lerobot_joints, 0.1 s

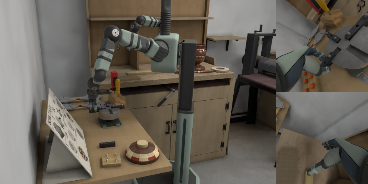R joints 170 70 37 131 77 1 -28, 416 -343 326, 0 -2 -100, 99 -17 1, 81, tips 13 -10 103, 18 89 104, 3 90 105, -11 90 102. L joints 122 32 -35 98 -54 -21 -87, 406 377 96, 0 2 -100, -47 88 2, 28, tips 12 -19 104, 20 -59 105, 6 -60 106, -8 -34 53. Torso joints 821. Base. Camera -97 1672 654, 18 -93 -32, -98 -19 1
{"right_j1.pos": 170.0, "right_j2.pos": 69.5, "right_j3.pos": 36.6, "right_j4.pos": 130.8, "right_j5.pos": 77.0, "right_j6.pos": 1.2, "right_j7.pos": -27.9, "right_grip.pos": 100, "right_thumb_x.pos": 12.5, "right_thumb_y.pos": -10.4, "right_thumb_z.pos": 103.3, "right_index_x.pos": 17.7, "right_index_y.pos": 89.0, "right_index_z.pos": 104.3, "right_middle_x.pos": 3.3, "right_middle_y.pos": 89.6, "right_middle_z.pos": 105.3, "right_ring_x.pos": -10.5, "right_ring_y.pos": 89.9, "right_ring_z.pos": 102.2, "left_j1.pos": 122.0, "left_j2.pos": 31.6, "left_j3.pos": -34.9, "left_j4.pos": 98.3, "left_j5.pos": -53.9, "left_j6.pos": -20.7, "left_j7.pos": -86.9, "left_grip.pos": 35, "left_thumb_x.pos": 12.4, "left_thumb_y.pos": -18.8, "left_thumb_z.pos": 104.3, "left_index_x.pos": 19.9, "left_index_y.pos": -59.5, "left_index_z.pos": 105.4, "left_middle_x.pos": 5.8, "left_middle_y.pos": -59.7, "left_middle_z.pos": 105.5, "left_ring_x.pos": -8.1, "left_ring_y.pos": -34.3, "left_ring_z.pos": 52.8, "t1.pos": 820.7, "forward.pos": 0.0, "left.pos": 0.0, "turn_left.pos": 0.0}

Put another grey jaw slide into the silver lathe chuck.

{"right_j1.pos": 169.9, "right_j2.pos": 69.5, "right_j3.pos": 36.6, "right_j4.pos": 130.8, "right_j5.pos": 77.0, "right_j6.pos": 1.2, "right_j7.pos": -27.9, "right_grip.pos": 100, "right_thumb_x.pos": 12.5, "right_thumb_y.pos": -10.3, "right_thumb_z.pos": 103.3, "right_index_x.pos": 17.8, "right_index_y.pos": 89.0, "right_index_z.pos": 104.3, "right_middle_x.pos": 3.3, "right_middle_y.pos": 89.6, "right_middle_z.pos": 105.3, "right_ring_x.pos": -10.6, "right_ring_y.pos": 89.9, "right_ring_z.pos": 102.2, "left_j1.pos": 121.7, "left_j2.pos": 31.9, "left_j3.pos": -34.5, "left_j4.pos": 97.3, "left_j5.pos": -53.9, "left_j6.pos": -21.1, "left_j7.pos": -86.4, "left_grip.pos": 35, "left_thumb_x.pos": 12.6, "left_thumb_y.pos": -19.3, "left_thumb_z.pos": 104.3, "left_index_x.pos": 19.8, "left_index_y.pos": -59.2, "left_index_z.pos": 105.4, "left_middle_x.pos": 5.8, "left_middle_y.pos": -59.8, "left_middle_z.pos": 105.5, "left_ring_x.pos": -8.1, "left_ring_y.pos": -33.9, "left_ring_z.pos": 54.9, "t1.pos": 820.6, "forward.pos": 0.0, "left.pos": -0.1, "turn_left.pos": 0.0}
